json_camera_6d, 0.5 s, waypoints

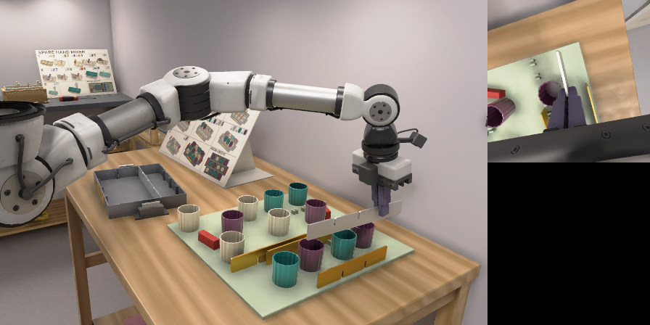R 283 95 859, 15 89 42, 51 30 -81, 2. Base. Camera 467, 3 -95 -32
{"arm": {"position": [0.283, 0.095, 0.859], "rotation": [0.849, -0.336, 0.408, 0.507, 0.298, -0.809], "gripper": 0.002}, "base": [0.000, 0.000, 0.000]}

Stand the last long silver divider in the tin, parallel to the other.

{"arm": {"position": [0.101, 0.056, 0.918], "rotation": [0.993, -0.118, -0.032, 0.008, 0.326, -0.945], "gripper": 0.000}, "base": [0.000, 0.000, 0.000]}
